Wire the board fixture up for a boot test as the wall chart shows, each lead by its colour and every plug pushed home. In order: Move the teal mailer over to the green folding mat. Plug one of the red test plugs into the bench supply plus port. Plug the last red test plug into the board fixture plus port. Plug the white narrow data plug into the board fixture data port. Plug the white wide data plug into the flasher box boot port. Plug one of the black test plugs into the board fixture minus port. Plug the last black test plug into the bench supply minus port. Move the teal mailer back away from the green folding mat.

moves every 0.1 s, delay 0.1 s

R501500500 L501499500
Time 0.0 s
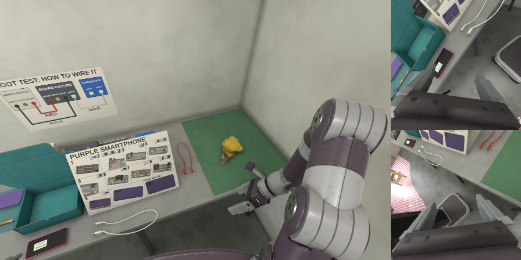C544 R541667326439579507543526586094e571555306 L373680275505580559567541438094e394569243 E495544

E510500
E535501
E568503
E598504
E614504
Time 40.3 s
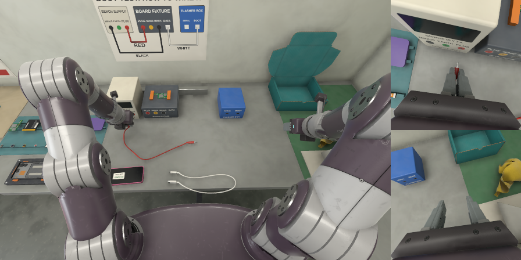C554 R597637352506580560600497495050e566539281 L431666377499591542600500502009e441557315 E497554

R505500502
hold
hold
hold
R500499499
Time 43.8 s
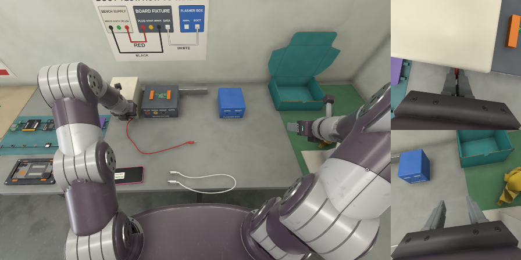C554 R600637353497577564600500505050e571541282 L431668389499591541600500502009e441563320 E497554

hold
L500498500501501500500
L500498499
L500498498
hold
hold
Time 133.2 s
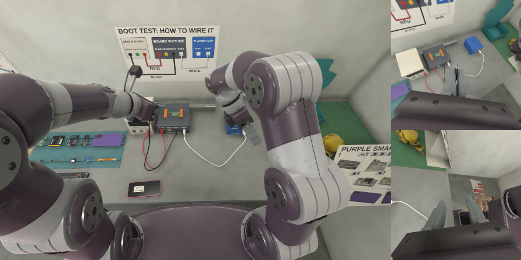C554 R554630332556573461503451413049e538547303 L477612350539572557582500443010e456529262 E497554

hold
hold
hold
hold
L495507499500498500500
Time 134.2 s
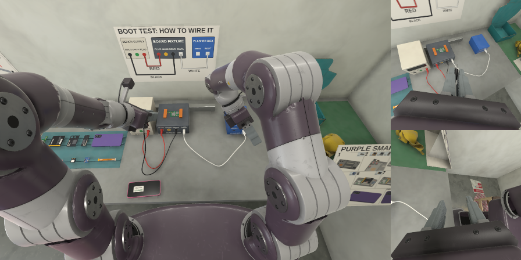C554 R554630332556573461503451413049e538547303 L468624351537572559587496451010e454531273 E497554

L469545503499490497500
L468544504499489498500
L469544505499489498500
L470545506499490497500
L470545507499490497500
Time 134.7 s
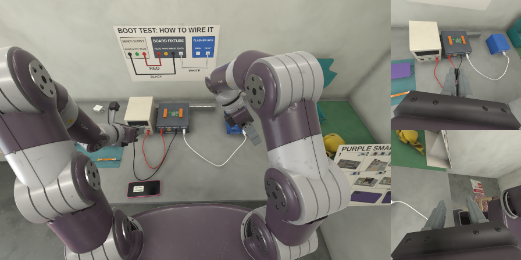C554 R554629332556573461503451413049e538547302 L451649354530571563594489468010e441542297 E497554

L471545508499490497500
L472545510499490497500
L473544513500490497500
L475544516500490497500
L478544520500489497500
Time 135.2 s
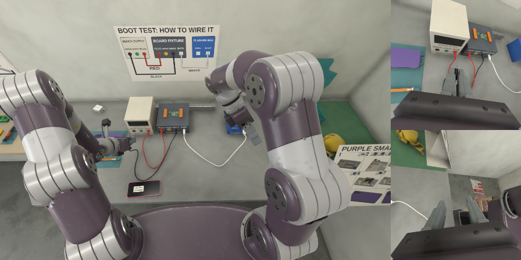C554 R554629332556573461503451413049e538546302 L435675360524571566597482485010e424565314 E497554

L482540525500490497500
L487534528500491497500
L493521523500494499500
L498510516500497500500
L500502508500498500500
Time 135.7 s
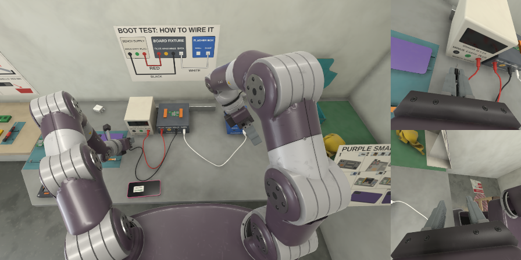C554 R554629332556573461503451413049e539546302 L426695373517570569597476501010e421586323 E497554

L501499502
hold
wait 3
L501499500
hold
hold
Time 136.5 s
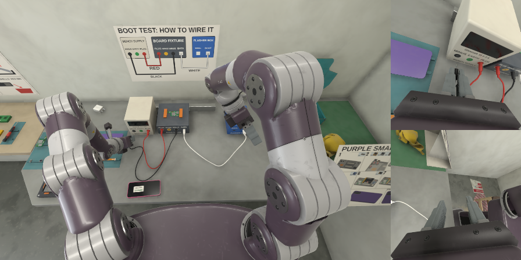C554 R554629332556573461503451413049e538546302 L426696376516570569597476503010e422587324 E497554

L501498500
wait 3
L500499502
L500499504
L501499504
L501499504
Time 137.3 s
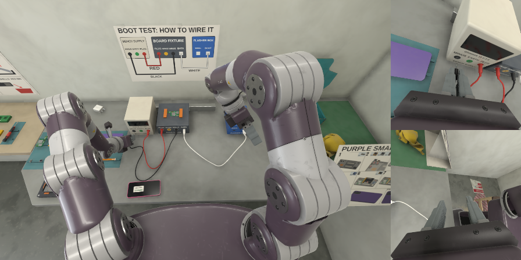C554 R554629332556573461503451413049e539546302 L426696377516570569597476503010e422588324 E497554

L500499505
L500499505501501500500
L500499504
L500499504
L501499505
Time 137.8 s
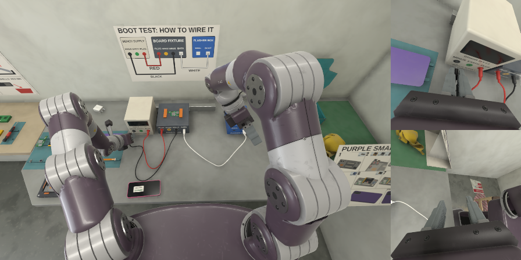C554 R554629332556573461503451413049e538546302 L425696380516570570597476502010e422589325 E497554

L501498505
L500498504
L500498505
L500498507
L501497508
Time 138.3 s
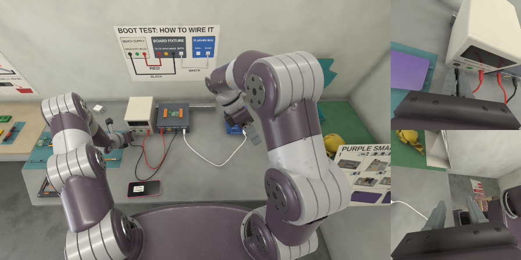C554 R554629332556573461503451413049e539547302 L425696383516570569597476502010e423589326 E497554

L501497507
L501497507
L501497509
L501498510
hold
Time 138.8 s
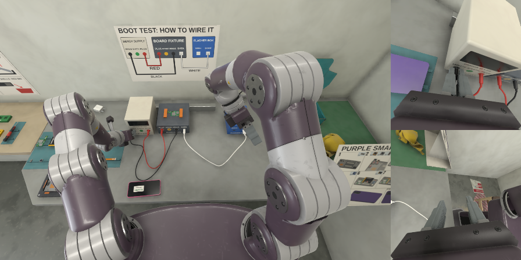C554 R554629333556573461503451413049e539547303 L425696386516571568597476502010e424590327 E497554

L501499500500500500500
L501498500501500500500
hold
hold
hold
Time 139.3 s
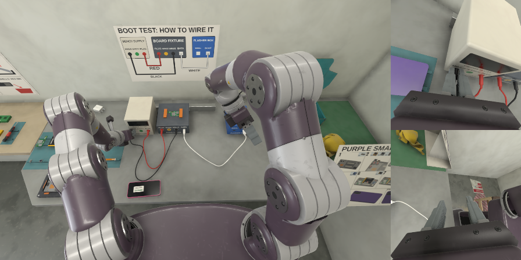C554 R554629332556573461503451413049e539547302 L425696385516571569597476502010e424589326 E497554

hold
L502497499502500500500
hold
L502497498
hold
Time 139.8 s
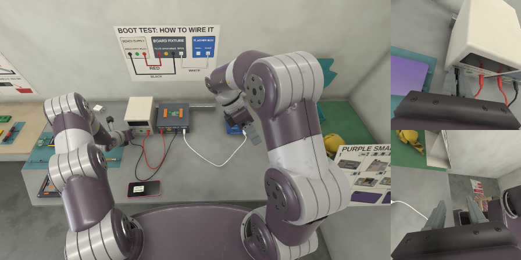C554 R554629332556573461503451413049e539546302 L425696385516570569597476502010e424590326 E497554

hold
L501498499500500500500
hold
hold
hold
L501499499
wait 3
L501499499500500500515
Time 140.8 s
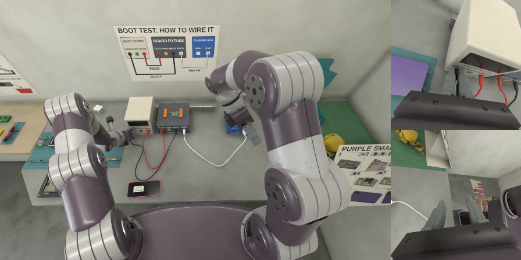C554 R554629332556573461503451413049e539546302 L425696385516570569597476502010e424590326 E497554

L501499499500500500514
hold
hold
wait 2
Re499496504 L500494496
L499489491500500501506
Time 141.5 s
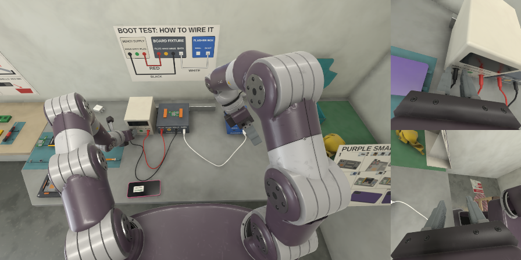C554 R554629332556573461503451413049e538546302 L425696385516570569597476502024e424590326 E497554

L498482483499501502500
L499476476498502504509
L502469472498502506500
L504465470497502507509
L507462472496502508500
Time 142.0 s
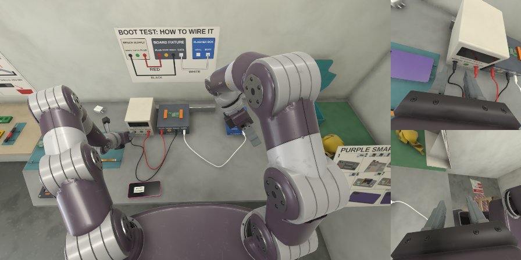C554 R554631332556573461503451413049e538547303 L425687375513572568598482501039e424578321 E497554

L509461474496502508500
L511461477497502508500
L512463479497502507500
L510471484497502505500
L507481490498501503505
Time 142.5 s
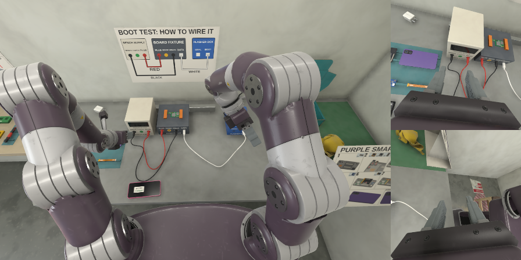C554 R554631332556573461503451413049e538547303 L429667362504577563600497498048e433555309 E497554

L503490496
L501497499499500501497
hold
L501499499
hold
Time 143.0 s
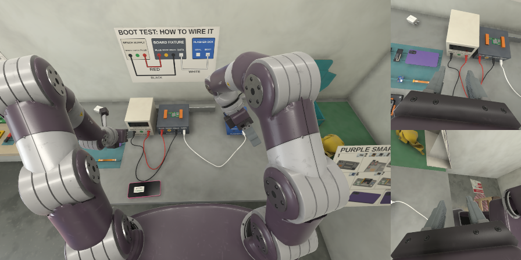C554 R554631332556573461503451413049e538547303 L430662359501579561600500498050e436550305 E497554

hold
hold
hold
B500498500
B500493500
B500485500
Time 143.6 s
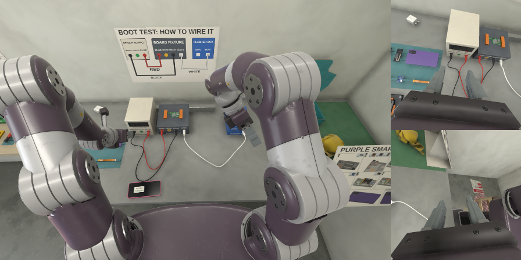C554 R555631332556573461503451413049e539547303 L430662359501579561600500498050e437550305 E497554

B500476500
B500468500
B500462500
B500455500
B500449500
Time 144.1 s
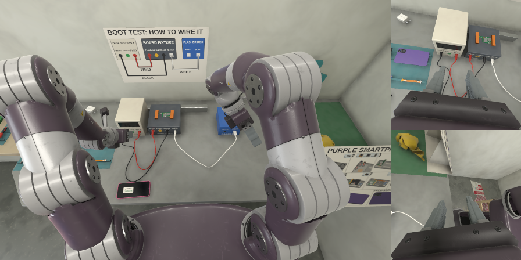C554 R555631332556573461503451413049e539547303 L431662359501579561600500498050e437550305 E497554

B500444500
L502498499 B500440500
B500436500
B500433500
B500431500
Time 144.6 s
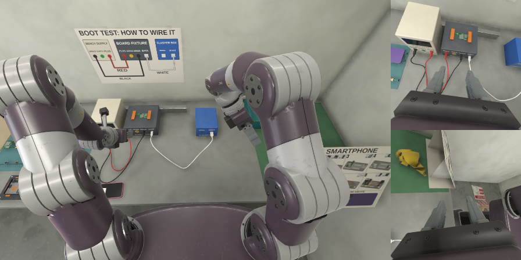C554 R555631332556573461503451413049e539547303 L431662359501579561600500498050e437550305 E497554

B500430500
B500431500
B500432500
B500435500
B500438500
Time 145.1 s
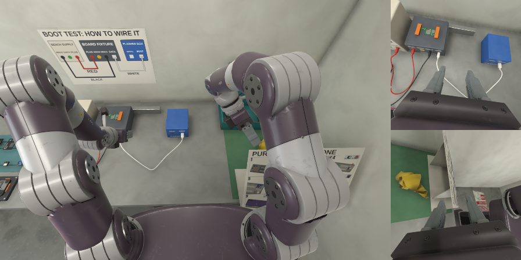C554 R554631332556573461503451413049e538547303 L430662359501579561600500498050e436550305 E497554

B500442500
B500446500
B500451500
B500458500
B500466500
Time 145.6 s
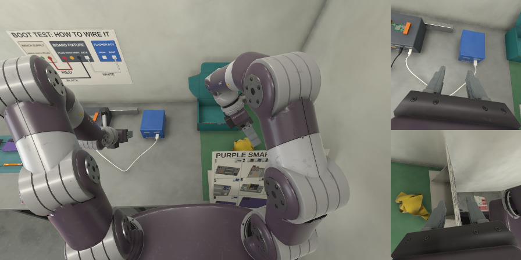C554 R554631332556573461503451413049e537547303 L430662359501579561600500498050e436550305 E497554

B501473500
B501481500
B500489500
hold
hold
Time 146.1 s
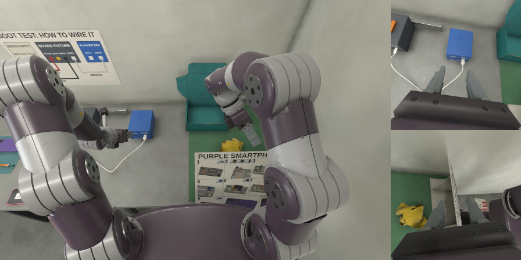C554 R554631332556573461503451413049e537547303 L430662359501579561600500498050e435550305 E497554

hold
hold
hold
hold
hold
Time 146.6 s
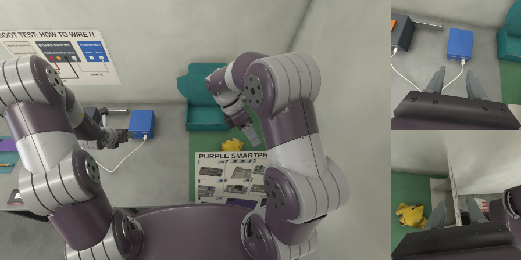C554 R554631332556573461503451413049e538547303 L430662359501579561600500498050e437550305 E497554

hold
L507500505499500500500
L516502512497500500500
L526505520494499500500
L534506527493499500500
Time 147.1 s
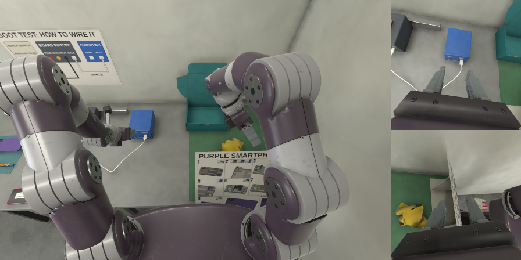C554 R554631332556573461503451413049e538547303 L434663362501580560600500498050e439550307 E497554

L534506527494500500500
L530505523495500500500
L527504522496499500500
L530505525497500500500
L534507528497500500500
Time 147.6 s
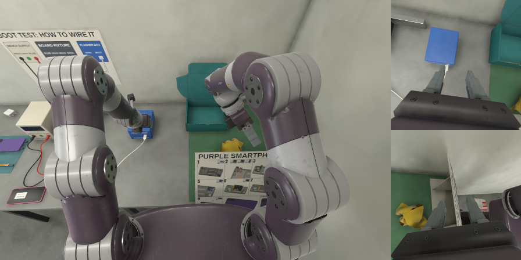C554 R554631332556573461503451413049e538547303 L450666376500587550600500499050e452555314 E497554

L537508530
L538508532501499501500
L538509533503498502500
Re500500501 L537509533504499501500e522535507
L537510534506500500500
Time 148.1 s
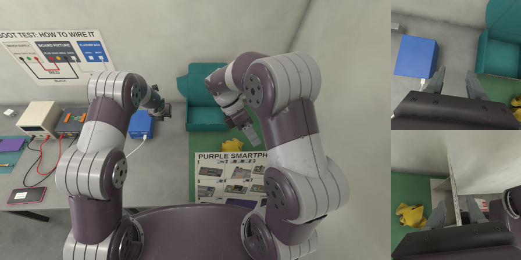C554 R554631332556573461503451413049e538547303 L470672394499588547600500500050e464569320 E497554

L536512535507499500500
L534514536508499499500
L530516534509500500500
L522515526508500500500
L513512516506500500500
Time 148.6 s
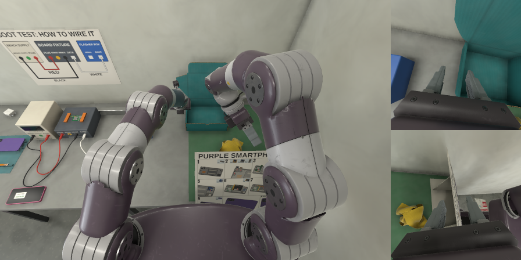C554 R554631332556573461503451413049e538546303 L490679413498582557600501502050e475590326 E497554

L505507508504500499500
hold
L499499500
hold
R500500499 L499500499501500500503
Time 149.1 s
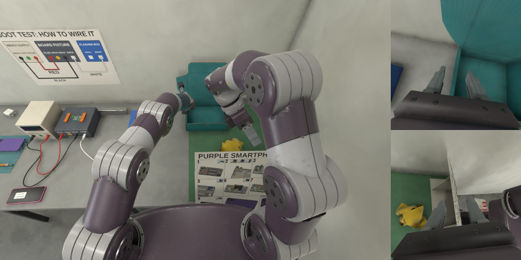C554 R554631332556573461503451413049e538546303 L494683418499579561600500502050e477598327 E497554

R502504498 L500504501
R504510496500500500496 L500509504500501500492
R507517494500501500500 L500515505
R509522493500501500493 L500519506501501500494
R508522491 L500520505
